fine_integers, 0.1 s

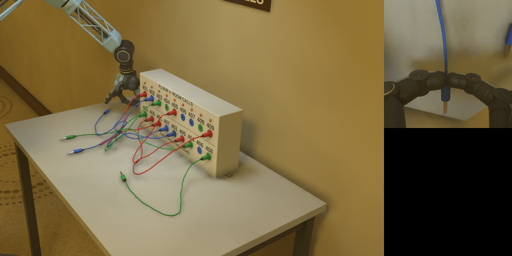R 767 327 46, 12 17 -98, -62 78 6, 0, tips 0 -14 157, 30 113 167, 0 7 160, -30 114 166. Base. Camera 137 -1589 888, 40 81 -43, 90 -43 3
76674,32705,4619,-9747,27995,1788,0,0,-1414,15719,3034,11329,16654,0,733,15950,-3035,11352,16595,0,0,0

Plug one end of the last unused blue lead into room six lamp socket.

76693,32726,5250,-9747,28015,1774,0,0,-1129,15598,3034,10807,17017,0,243,15681,-3034,10504,17117,-1,0,2
